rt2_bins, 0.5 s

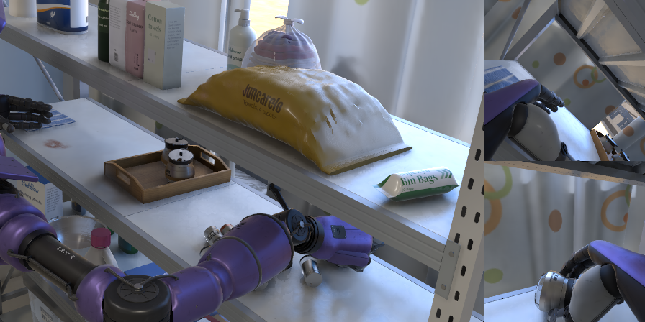R 850 -735 46, 56 36 -74, 75 -61 27, 76, tips 26 29 218, 42 134 219, 11 128 219, -17 71 106, -37 70 95. L 518 452 91, 44 -90 -9, -90 -43 -5, 168, tips 26 19 216, 37 -182 218, 7 -183 219, -22 -184 213, -49 -181 180. Camera -458 -1663 948, 64 66 -39, 74 -66 9

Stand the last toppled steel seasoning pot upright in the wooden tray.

0 124 142 152 122 126 136 162 128 128 128 128 128 128 128 128 129 127 129 124 127 129 125 128 128 128 128 128 128 0 128 128 128 128 128 128 128 128 128 128 128 128 128 128 128
